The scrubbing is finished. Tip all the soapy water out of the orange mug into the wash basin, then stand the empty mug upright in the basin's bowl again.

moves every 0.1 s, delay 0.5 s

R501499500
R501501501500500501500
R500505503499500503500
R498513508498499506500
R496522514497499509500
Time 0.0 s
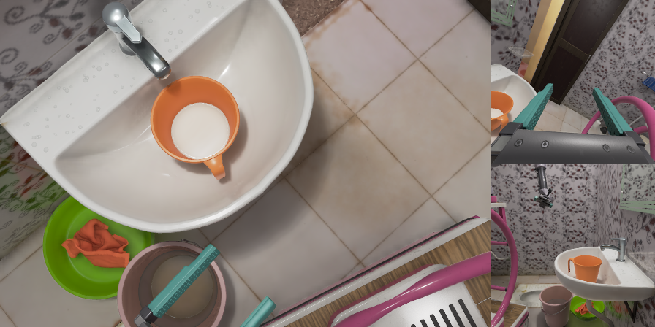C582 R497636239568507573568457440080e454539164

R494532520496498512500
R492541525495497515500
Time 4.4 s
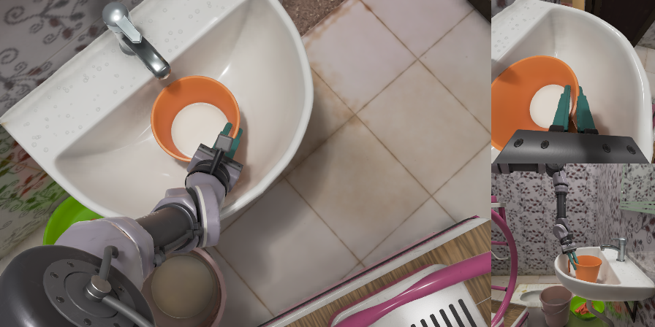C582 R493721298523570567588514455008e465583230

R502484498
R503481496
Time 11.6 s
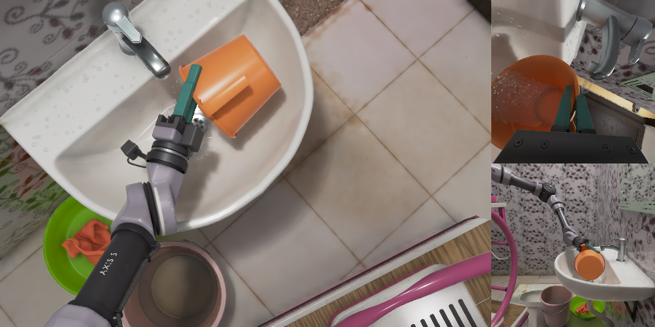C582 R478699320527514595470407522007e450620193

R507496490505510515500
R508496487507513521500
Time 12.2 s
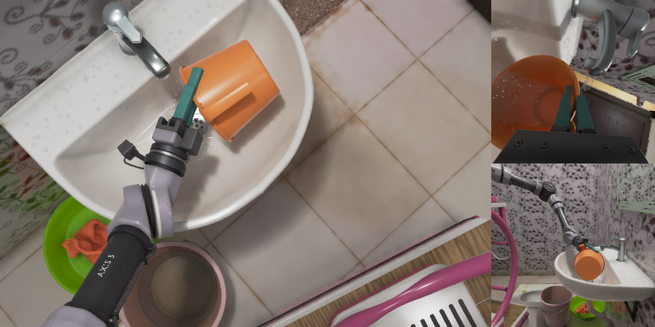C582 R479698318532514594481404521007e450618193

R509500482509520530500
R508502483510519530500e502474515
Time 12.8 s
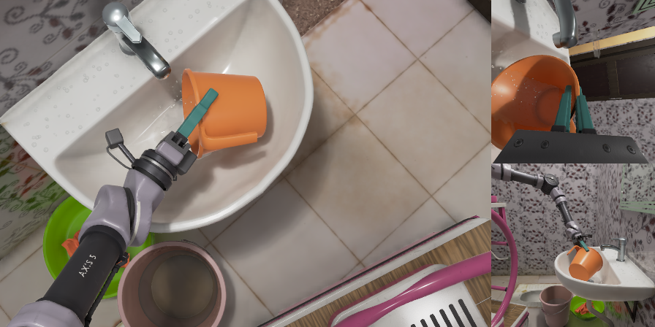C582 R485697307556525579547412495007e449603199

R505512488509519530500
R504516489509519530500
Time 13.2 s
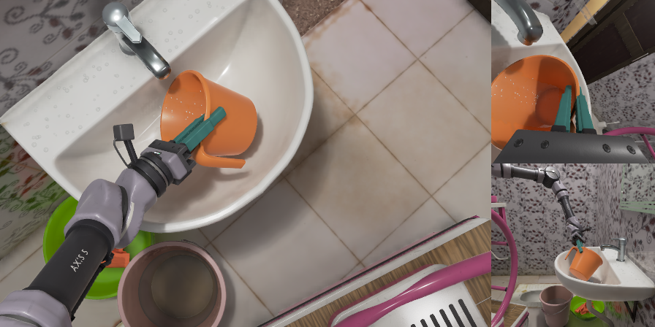C582 R487700300562540567574442467007e450593204

R501522494508516526500
R501521495506513520500
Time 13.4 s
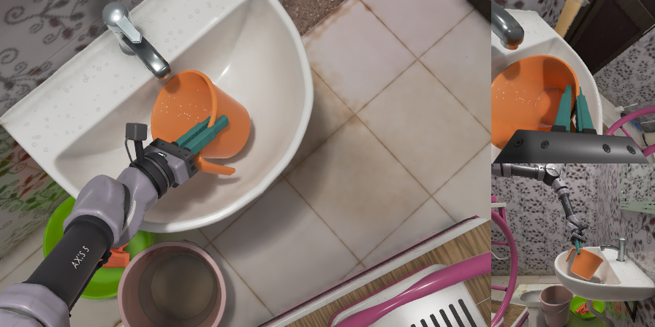C582 R488703298561549562579461453007e451589207

R500518497504509515500
R500515498502505508500
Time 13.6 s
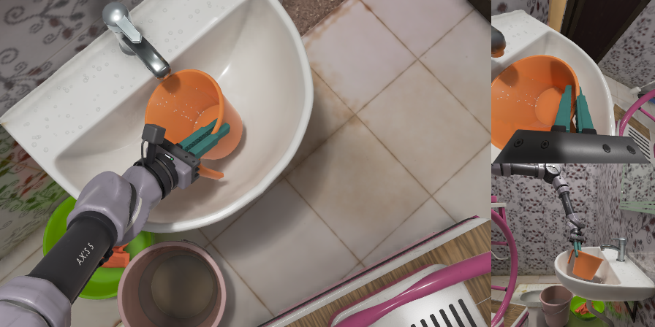C582 R489706296559556559579477443007e451588208

R501512499501502504500
R500507500
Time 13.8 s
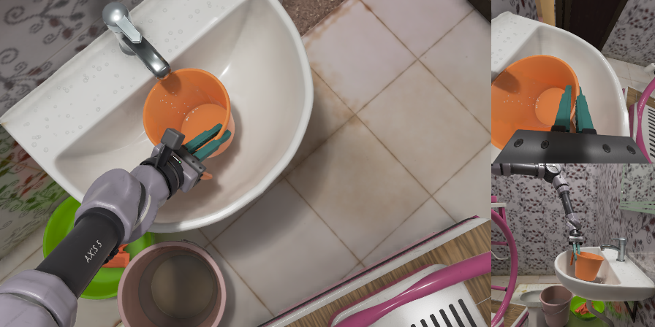C582 R489712294553565555572501430007e452588209

R501504500500500501533
R501502500500500500500
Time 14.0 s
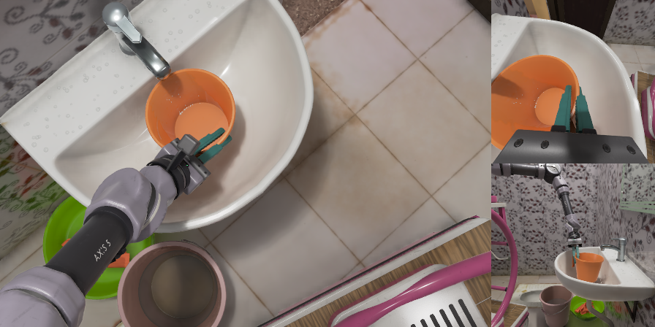C582 R489716294550568553567509426007e452588210

hold
hold
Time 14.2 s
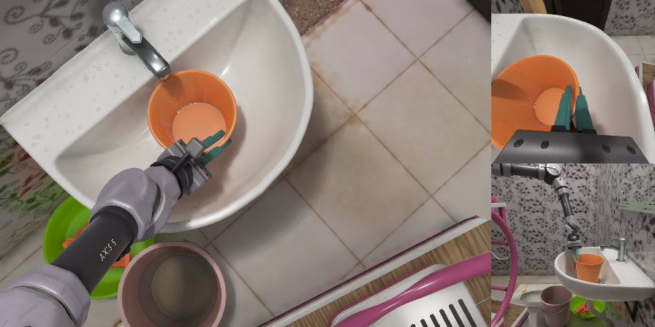C582 R488720294548570553564513424007e453591210

hold
hold
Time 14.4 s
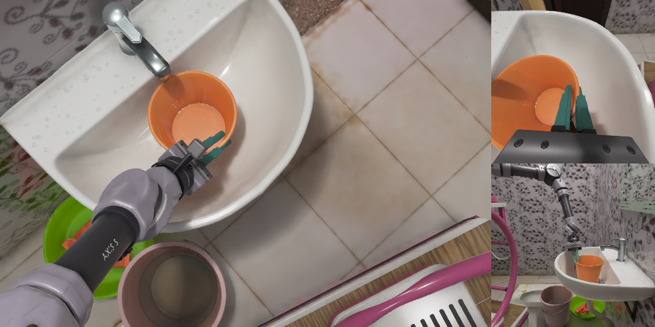C582 R488721294548570553564514424007e453592210

hold
R499494497500500500540
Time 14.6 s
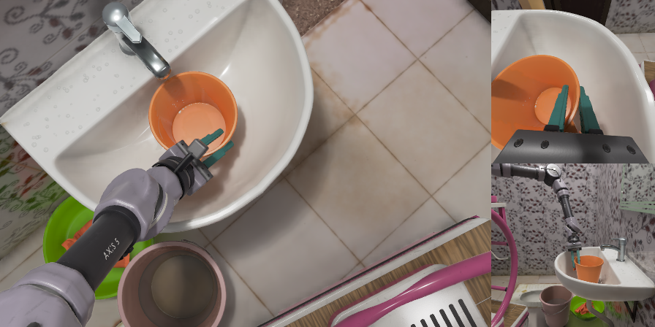C582 R488721294548570553564514424034e453593210

R496488493
R491477488
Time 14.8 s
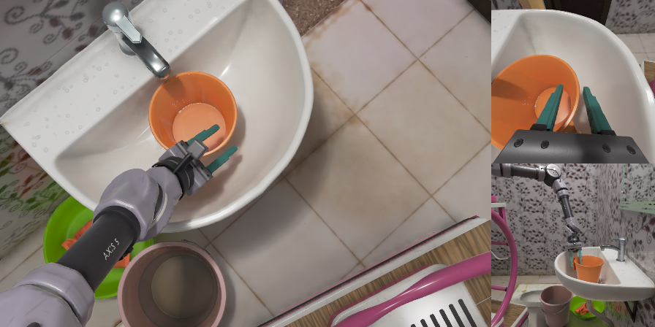C582 R488721294548570553564513424040e453593210

R487467484
R484459482
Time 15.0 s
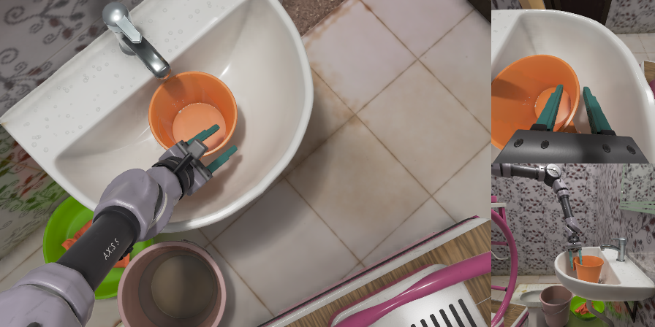C582 R488721294548570553564513424040e453593210

R484455481
R485456482
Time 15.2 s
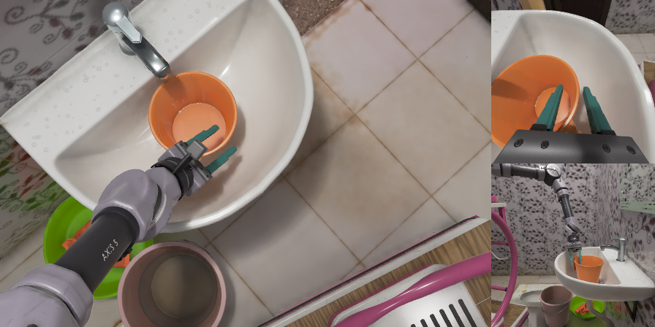C582 R488720293548570553564513424040e453592210

R488460485
R493471490
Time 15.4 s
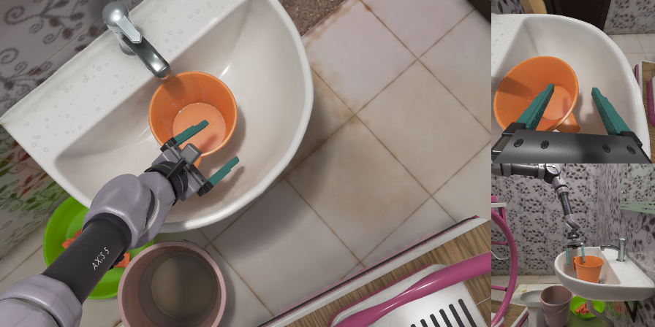C582 R485715290548570553564513424080e452588208

R496481494
R499491497
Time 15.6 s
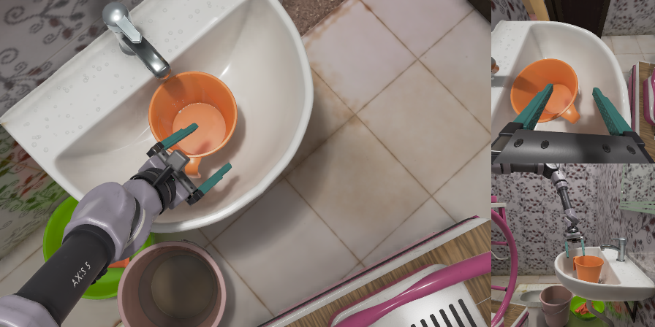C582 R481704286548570553564514424080e450575202

hold
R501499499
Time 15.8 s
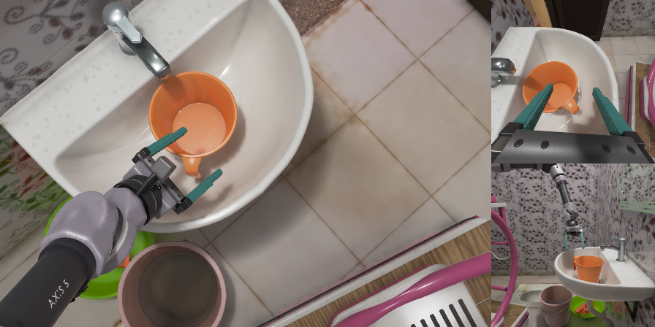C582 R479697283548570553564514424080e450571200

hold
hold
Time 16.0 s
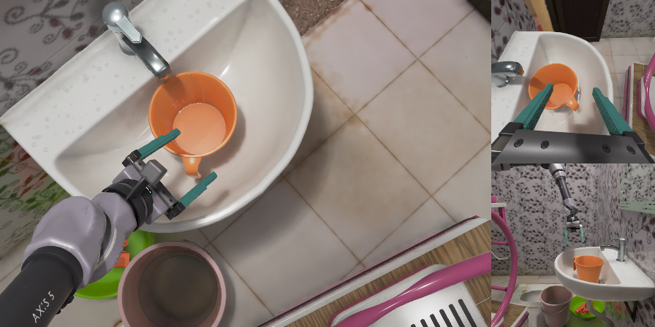C582 R477692281548570553564513424080e451564198

hold
hold
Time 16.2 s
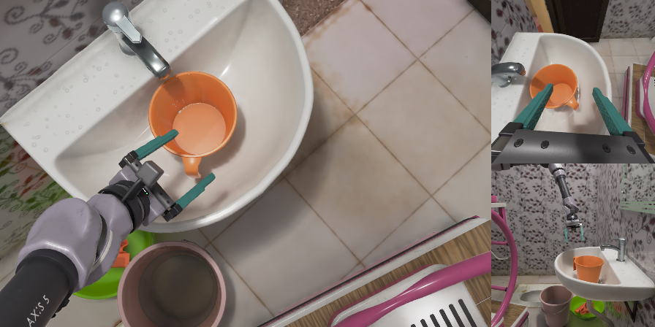C582 R477690281548570553564513424080e451562198

hold
hold
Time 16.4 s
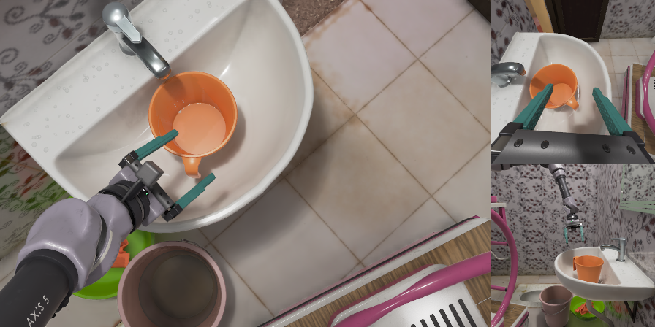C582 R477690281548570553564513424080e451562198

hold
hold
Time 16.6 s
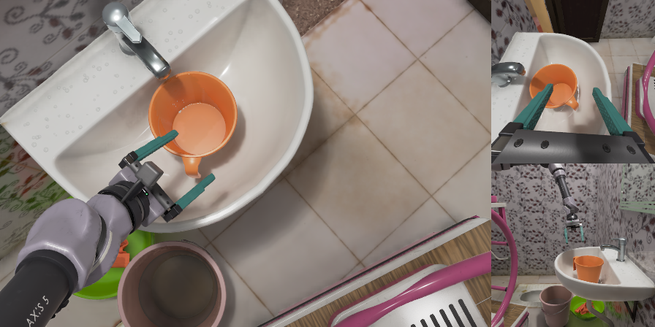C582 R477690281548570553564513424080e451562197

hold
hold
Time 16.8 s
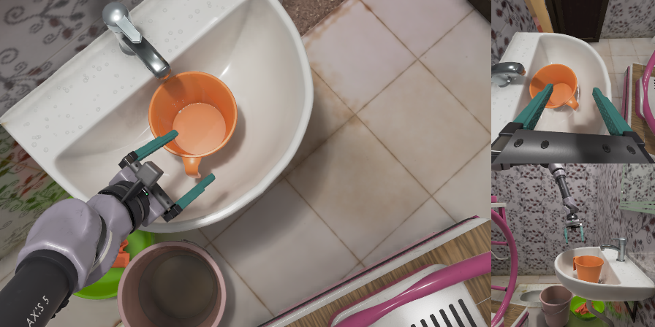C582 R477691281548570553564513424080e451562198

hold
hold
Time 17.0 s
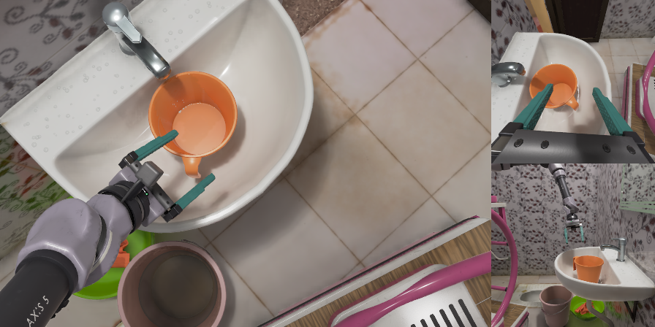C582 R477691281548570553564513424080e451562198

hold
hold
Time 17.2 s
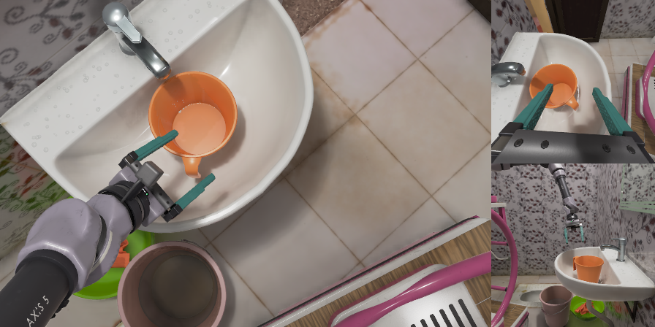C582 R477691281548570553564513424080e451562198

hold
hold
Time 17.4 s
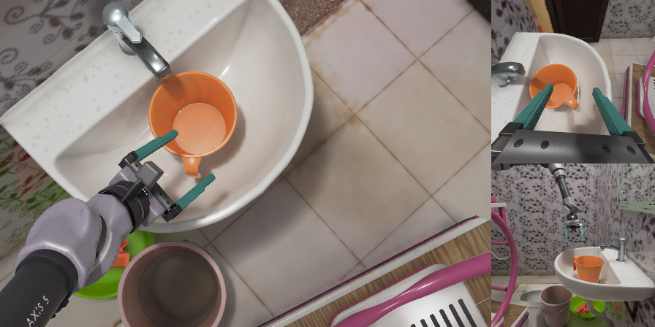C582 R477691281548570553564513424080e451562198

hold
hold
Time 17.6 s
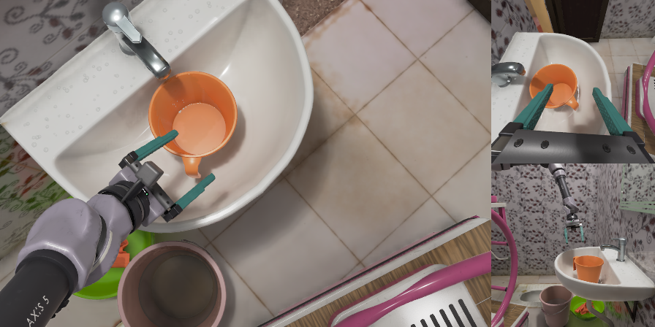C582 R477691281548570553564513424080e451562198

done
